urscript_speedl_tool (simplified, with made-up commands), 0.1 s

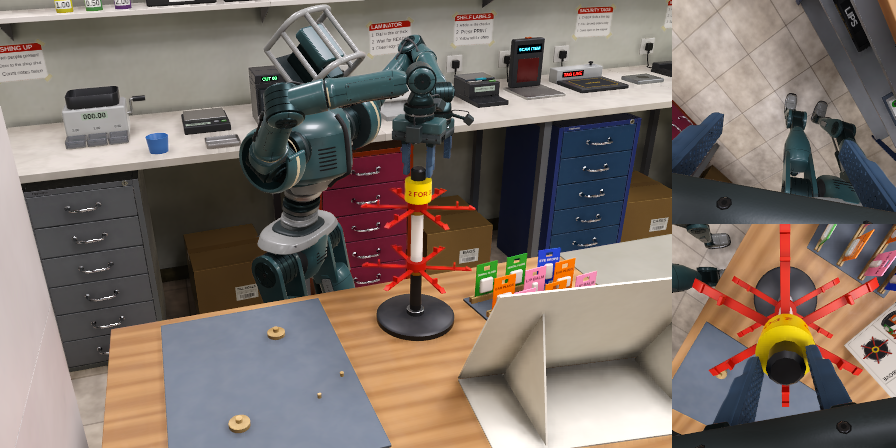R 169 508 1370, 0 100 1, 91 1 -42, 42. L 295 663 1869, 0 100 0, -53 0 -85, 110. Base. Camera 907, -1 42 91, 100 3 0

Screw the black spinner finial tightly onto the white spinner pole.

right: speedl(in_tool([0.001, 0.000, 0.003, 0.01, -0.01, -2.08]), a=5)
right: rq_move(158)
left: speedl(in_tool([0.000, 0.000, 0.000, 0.00, 0.00, 0.00]), a=5)
left: rq_move(0)
set_base([0.000, 0.000, 0.00])
